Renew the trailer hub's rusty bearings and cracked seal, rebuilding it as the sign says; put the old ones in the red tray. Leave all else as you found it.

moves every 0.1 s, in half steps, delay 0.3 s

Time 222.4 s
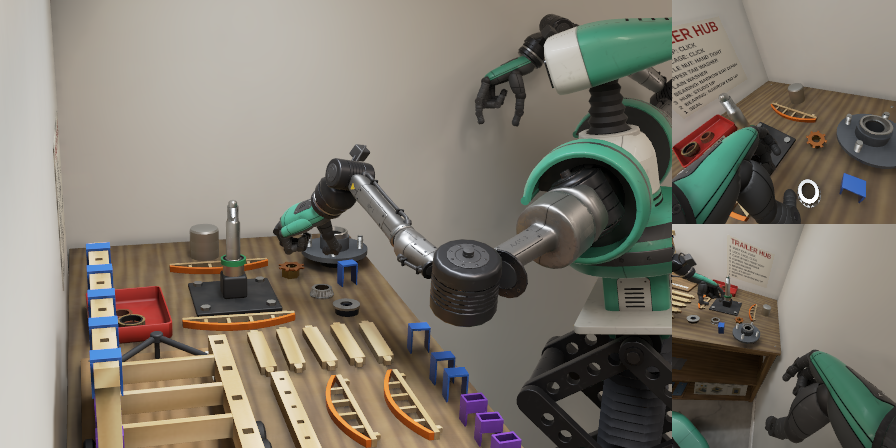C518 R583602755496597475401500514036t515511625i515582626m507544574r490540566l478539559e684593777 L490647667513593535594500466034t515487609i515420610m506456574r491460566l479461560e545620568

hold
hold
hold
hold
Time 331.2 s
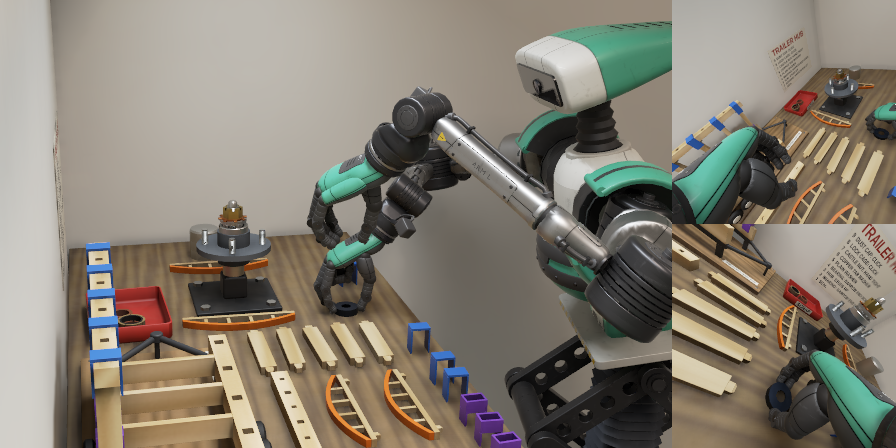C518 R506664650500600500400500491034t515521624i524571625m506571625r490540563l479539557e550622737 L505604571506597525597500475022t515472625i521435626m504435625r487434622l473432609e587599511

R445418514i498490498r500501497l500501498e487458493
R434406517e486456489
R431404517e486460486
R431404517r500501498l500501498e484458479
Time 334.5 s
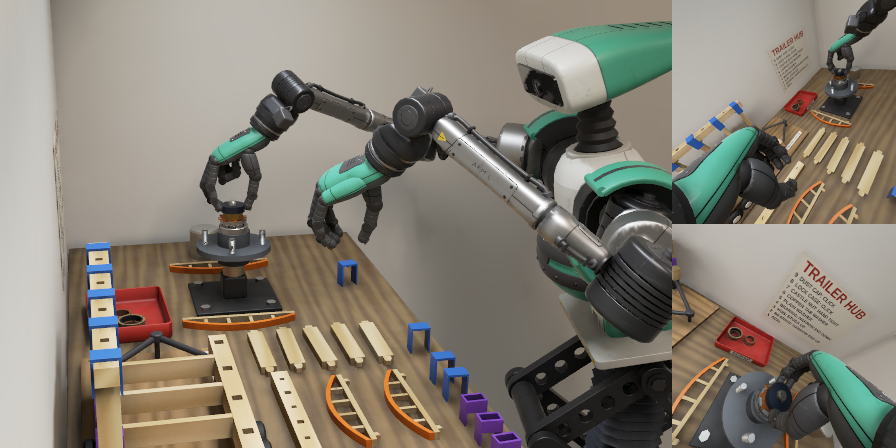C518 R455624663500600500400500491034t515521624i524570625m506570625r490542556l478542551e538603721 L505603571506597525597500475022t515472625i521435626m504435625r487434622l473432609e587599511

hold
hold
R500500500
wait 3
Ri499490498m499492498
Rt500509498i500495499m500496499
R500504500t500499500i500501500m501500500
Rm501501500
R501504501t500499500i499502500m500502500
Rt500498500i500502500m500502500
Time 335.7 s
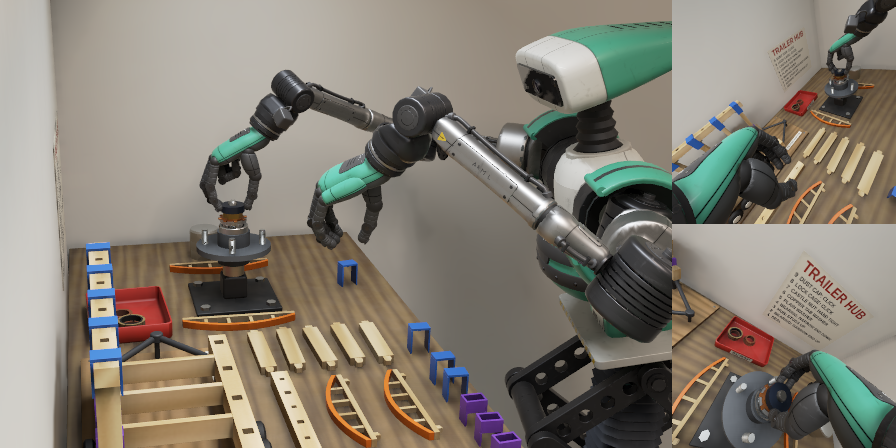C518 R455624663500600501400500491035t515521624i524570625m506571625r490542556l478542551e538603721 L505604571506597525597500475022t515472625i521435626m504435625r487434622l473432609e587599511

Rt500497500i500503500m500503500
R500500500t500495500i500507500m500506500r500498503l500499501
Ri500506500r500498506l501498505
Rt500498500r500499505l500499504
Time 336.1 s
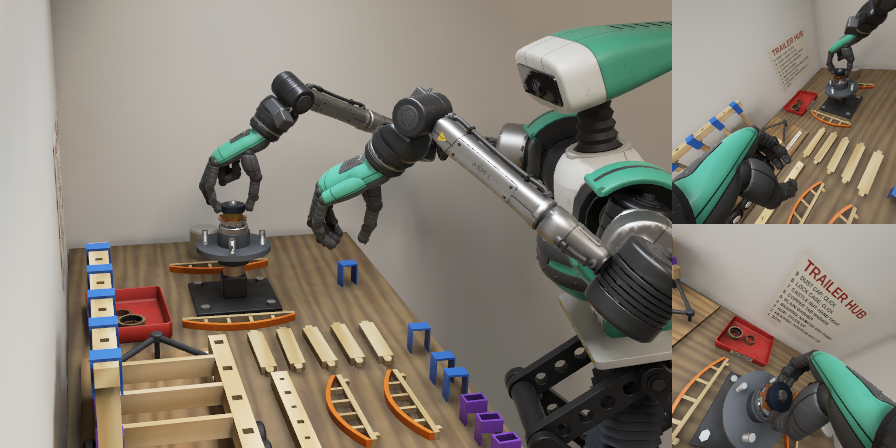C518 R455624663500600501400500491039t515518624i523573626m507573625r490542556l478542551e538603721 L505604571506597525597500475022t515472625i521435626m504435625r487434622l473432609e587599511

Rr500500503l500499503
Rr500500502l501498503
Rr500500502
R500488500r500500502l501499503
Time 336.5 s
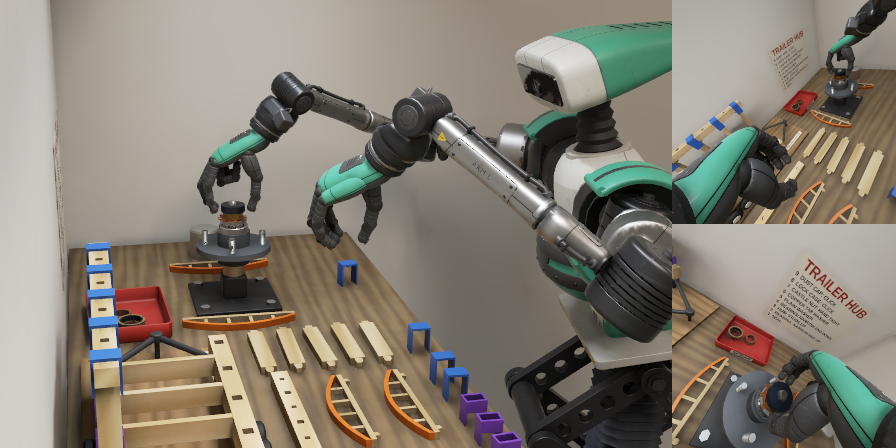C518 R455625663500600501400500491050t515514624i524579626m507579625r490541561l478540555e538603721 L505604571506597525597500475022t515472625i521435626m504435625r487434622l473432609e587599511

R501474499r500500502
R501470499r500500502
Rr500500502l500501501
hold
R501500501
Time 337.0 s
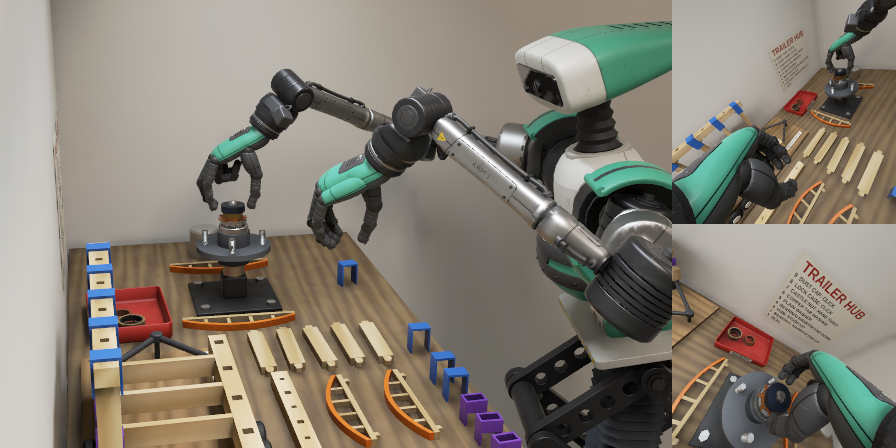C518 R455623663500600501400500491050t515514624i524579626m507579625r490541564l479538558e538602720 L505604571506597525597500475022t515472625i521435626m504435625r487434622l473432609e587599511

hold
Rt500504500i500496500m500497500
Rt500509500i500491500m500491500
Rt500512500i500488500m500488500
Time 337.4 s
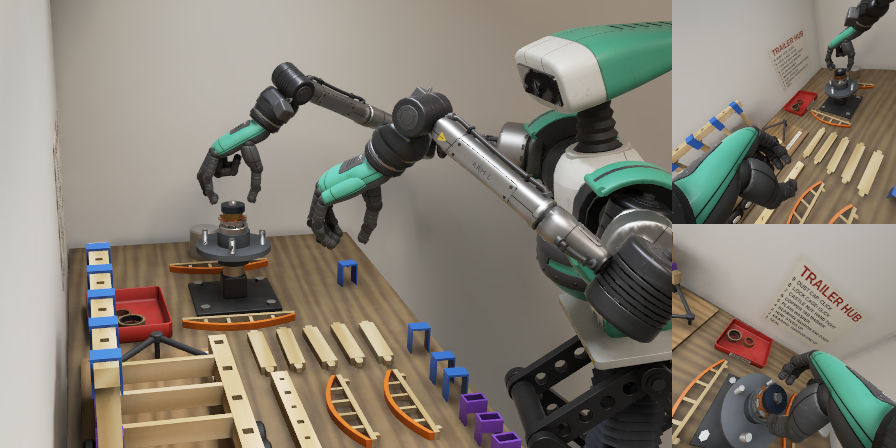C518 R455620662500600501400500491050t515514624i524579626m507579625r490541566l479539559e538601720 L505604571506597525597500475022t515472625i521435626m504435625r487434622l473432609e587599511

Rt500511500i500488500m500488500
Rt500508500i500494500m500495500
Rt500503500i500496500m500497500
Rt500499500
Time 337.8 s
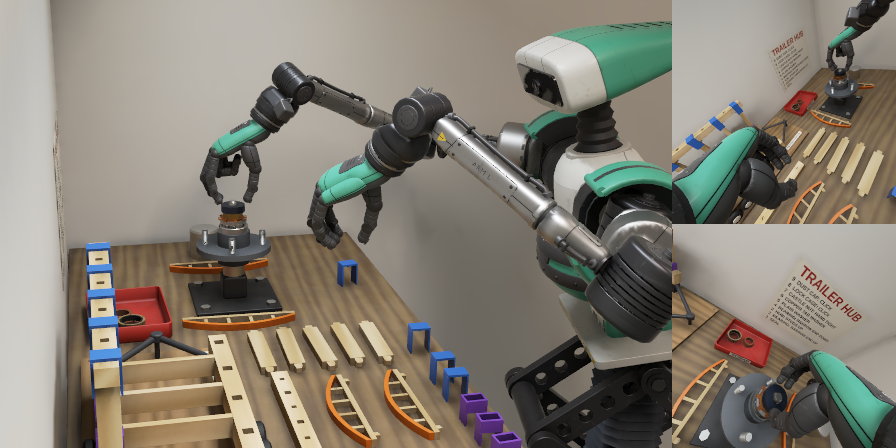C518 R455620662500600501400500491031t515523624i524569626m507569625r490541566l479539559e538601720 L505604571506597525597500475022t515472625i521435626m504435625r487434622l473432609e587599511

Rt501503499i500496499m499497499
R500502500t500502500i500499500m500499500
R500508500t501504499i500498499m500499499
R500516500t501508498i499497499m500497499r500500498l500500498
R500522500t500500501i500502500m500501500r500500501l501500500
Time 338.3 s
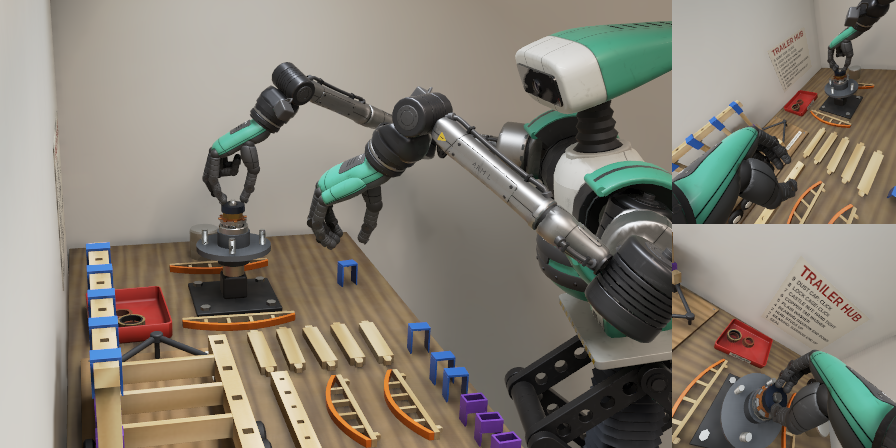C518 R455620662500600501400500491020t515528624i524563625m507564625r490541566l479539559e538601720 L505604571506597525597500475022t515472625i521435626m504435625r487434622l473432609e587599511

R499530501t500499501m500501501r500500501l500500501
R499538501
R496544502t500496501m500502501
R496544502i500502501
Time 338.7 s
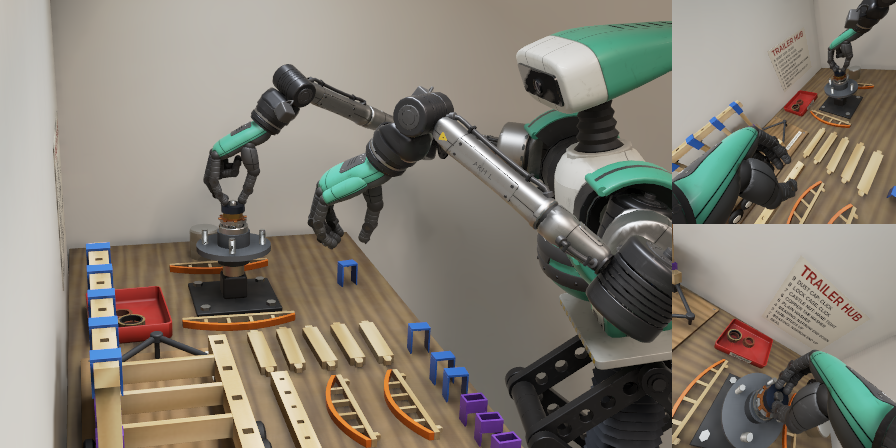C518 R455621662499600500400500491015t515532623i523562625m506562624r490540565l479539558e538602720 L506603571506597525597500475022t515472625i521435626m504435625r487434622l473432609e587599511

Rt500494501m500501501
Rt500494502m500501502
Rt500493502i501502501m500502502
Rt500491502i501504501m500504502
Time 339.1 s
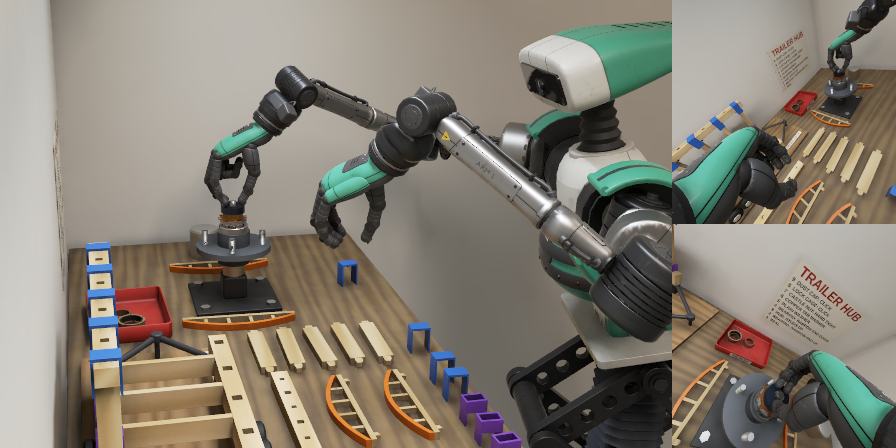C518 R456621662498600500400498491015t515533623i523563625m506563624r490541566l478539560e538603721 L506603571506597525597500475022t515472625i521435626m504435625r487434622l473432609e587599511

R496528502t500484502i501511501m500511502
R496504502t500476501i501518500m500518501
R488486522t500466501i501527500m500527501
R477474550500500500500t500474499i500527499m500532499
R471474580t500489500i499513500m500517499
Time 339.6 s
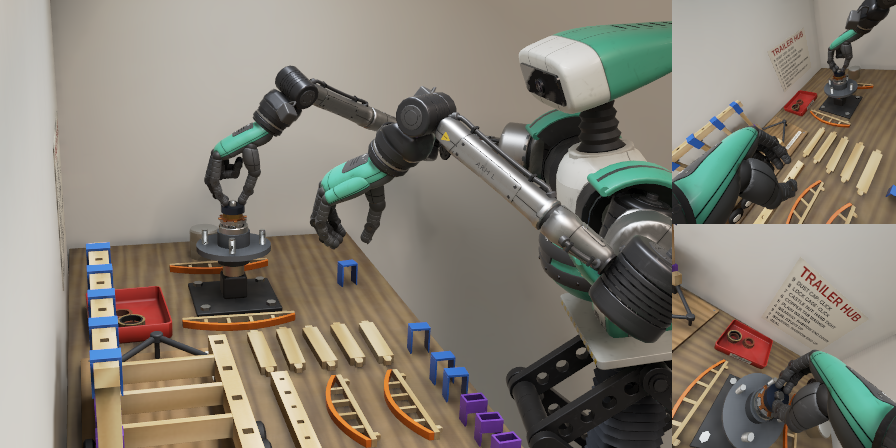C518 R456621662499600500400499491015t515533623i523564625m506563625r490541566l478539560e538603721 L506603571506597525597500475022t515472625i521435626m504435625r487434622l473432609e587599511

R470488593t500499500i499502500m500503500e513492527
R466512597t500503500m500495500e515502528
R464534593m500495500e513512527
R464552587e509520522
